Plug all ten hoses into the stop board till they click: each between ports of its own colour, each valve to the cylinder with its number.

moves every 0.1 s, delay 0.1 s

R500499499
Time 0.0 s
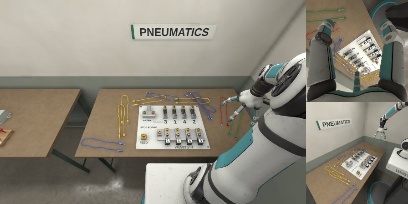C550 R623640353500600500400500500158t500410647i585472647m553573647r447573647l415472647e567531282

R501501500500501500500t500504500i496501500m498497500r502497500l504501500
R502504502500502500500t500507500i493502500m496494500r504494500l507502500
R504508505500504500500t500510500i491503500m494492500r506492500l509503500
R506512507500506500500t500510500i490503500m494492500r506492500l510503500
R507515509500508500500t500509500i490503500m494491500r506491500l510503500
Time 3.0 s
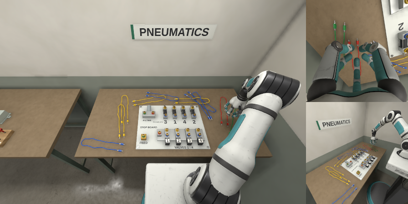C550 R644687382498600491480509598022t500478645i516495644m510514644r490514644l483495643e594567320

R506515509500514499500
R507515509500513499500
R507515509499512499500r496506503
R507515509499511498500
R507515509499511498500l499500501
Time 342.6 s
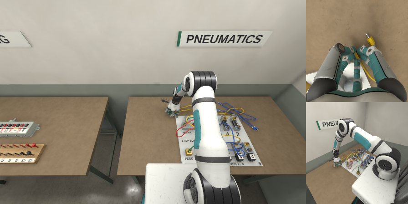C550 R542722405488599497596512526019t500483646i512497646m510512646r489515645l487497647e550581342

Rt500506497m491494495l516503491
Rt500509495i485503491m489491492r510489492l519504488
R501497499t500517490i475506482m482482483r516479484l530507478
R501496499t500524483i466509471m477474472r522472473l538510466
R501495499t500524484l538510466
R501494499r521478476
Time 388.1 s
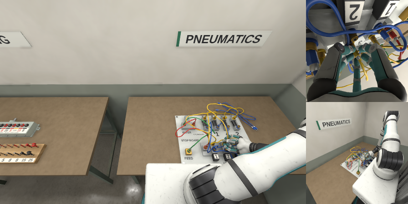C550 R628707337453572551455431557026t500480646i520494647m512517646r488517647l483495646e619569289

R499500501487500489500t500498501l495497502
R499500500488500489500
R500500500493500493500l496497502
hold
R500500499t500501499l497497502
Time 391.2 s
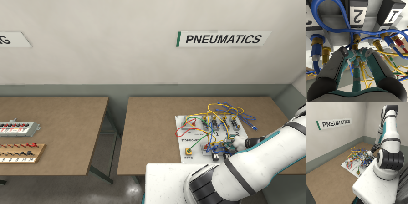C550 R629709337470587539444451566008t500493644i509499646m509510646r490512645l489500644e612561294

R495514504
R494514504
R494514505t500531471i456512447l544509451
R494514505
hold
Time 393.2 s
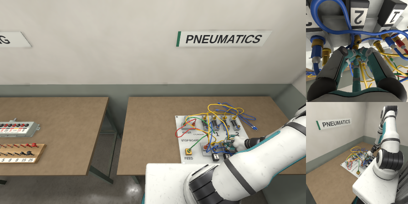C550 R629710336469587539444451566011t500490644i511498646m510510646r489511646l488498645e612562293

Rt500484503m505512501r496510501l486493503
Rt500488502i507498501m503506501r497506501l486494503
R500499499i501500500m501501500r499501500l488495502
R502492496t500491501i503499500m502501500r498502500l487495502
R506483492t500488500i506498500m504504500r496504500l484494502
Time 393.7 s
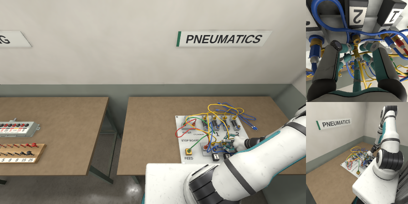C550 R629709336469587539444450566036t500473646i523492647m514521647r485521647l476492645e612562293

R511474486t500487500i508498500m505506500r495506500l484494501
R516466481499500499500t500493500i506498500l486494501
R517463478497500497500t500502500m502503500r498503500
R518463478494500495500t500506500l496494501
R515462480492500495500t500506500l503498500
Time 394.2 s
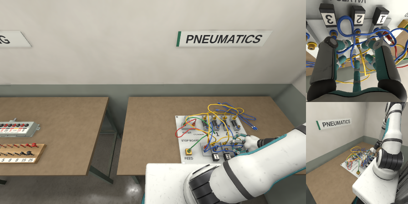C550 R636693327472589536442454567052t500463647i531490646m519526647r481526647l459487647e607552285

R511463485492500495500l509503500
R507470490495500496500l509504500
R504479494497500497500l507503500
R502490497
R500497499
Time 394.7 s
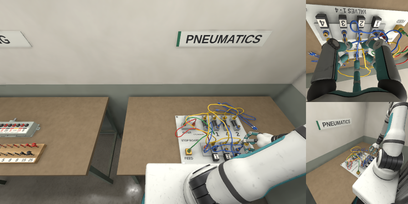C550 R642678321479594527439466572049t500467647i531490647m519526647r481526647l468489647e595541279

hold
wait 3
R499500501
hold
hold
hold
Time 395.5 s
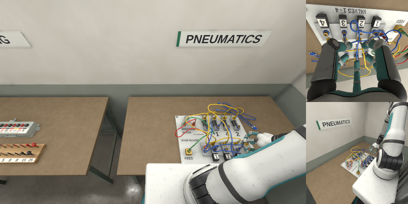C550 R642678321479594527439466572049t500467647i531490647m519526647r481526647l469490647e594541279

B500497500
B499488500
B498475500
B498463500
R504501499 B497455501
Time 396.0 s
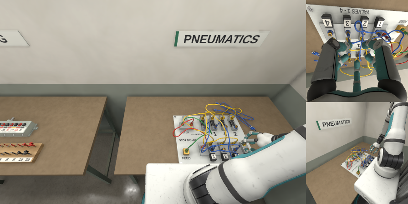C550 R642678321479594527439466572049t500467647i531490647m519526647r481526647l469490647e594541279

B497451501
B497451500
B497455500
B497462500
B498471500
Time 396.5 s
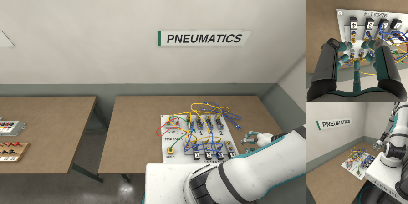C550 R641678321478594527439465572049t500467647i531490647m519526647r481526647l469490647e591541280

B499483500
hold
hold
hold
hold
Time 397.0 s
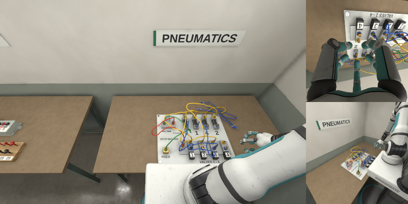C550 R641678321479594527439466572049t500467647i531490647m519526647r481526647l469490647e594541279

hold
hold
hold
hold
R501499511t500499500i501500500m500501500r500501500l499500500
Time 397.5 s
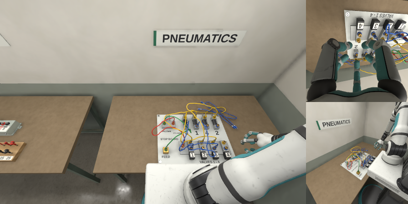C550 R641678321479594527439466572049t500467647i531490647m519526647r481526647l469490647e594541279

R504500523501501501500t500498500m501501500r499501500
R507501534502501501500
R509501540502502501500t500499500
R509500543503502502500
R509500543504502502500
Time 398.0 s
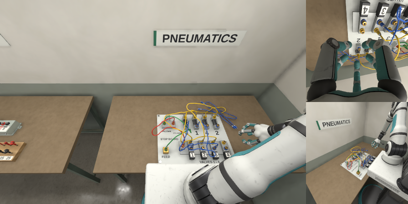C550 R645679337477593530442463572052t500466647i532490647m520527647r480527647l468489647e597545285

R509500542504502502500
R509500542504503502500
R509500542504503502500
R509501542504503502500
R508506541504503502500
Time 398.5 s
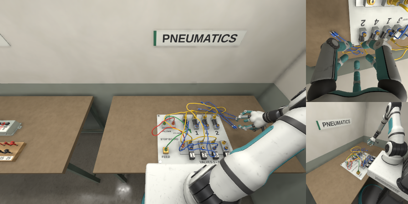C550 R650679362475590537447456572052t500466647i532490647m520527647r480527647l468489647e603554296

R508511539504503502500
R508518536504503502500
R507524533504503503500
R506530528504503503500
R505535522504503502500
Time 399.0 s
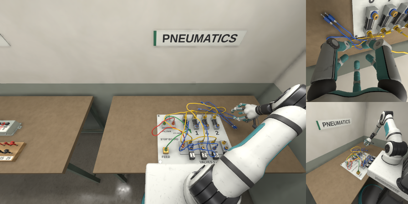C550 R655691384472585544454448572052t500466647i532490647m520527647r480527647l468489647e611573308

R503538518504502501500
R503540515504502501500
R503540514503502502500
R503537513502502502500
R502528509
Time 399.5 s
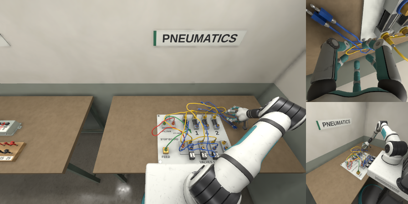C550 R657711393470582549458443570052t500466647i532490647m520527647r480527647l468489647e616590314

R500519505502501500500
R499513502
R500510500
R500507499
R500505499
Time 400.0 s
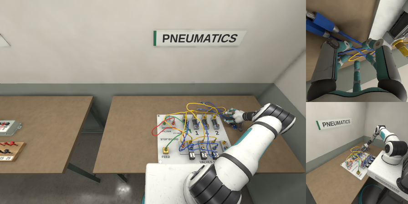C550 R658721396470581551459441570052t500466647i532490647m520527647r480527647l468489647e617602316

R506502500
R512500500
R515500501
R516499501
R516499501t500497501
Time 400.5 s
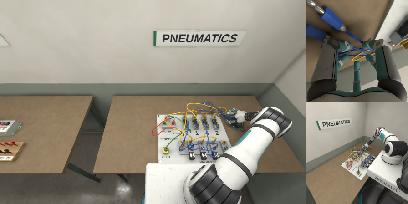C550 R664722397470581551459441570051t500468646i532490647m520527647r480527647l468489647e619607315

R514496501t500500501i498500500m499499500r502498500l503501500
R508484500t500503501i495501500m497496500r504496500l506502500
R502474499t500504500
R499479499t500505500i495502500m497496500r503495500l506502500
Rt500506500i495502500m497496500r503495500l505502500
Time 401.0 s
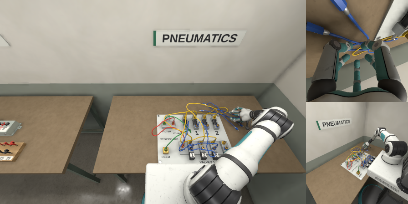C550 R669715397470581551459441570044t500470647i528491647m518524647r483524647l473491647e620608314

Rt500501499i499501499m499499499r501498499l502501499
Rt500509496i487504494m491489494r509488494l514505493
Rt500501500i499500500m499499500r501499500l501500500
Rt500503499i496501498m497496498r503496498l505501498
R499498498t500510495i486505493m492488493r509488492l514504492
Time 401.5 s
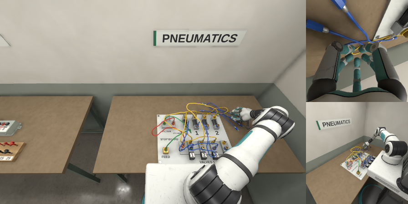C550 R669715397470581551459441570027t500477645i520493644m513518644r488516645l481494645e620607314

Rt500499501i502499502m501502502r498503502l496499502
R499498499
hold
hold
R501490498
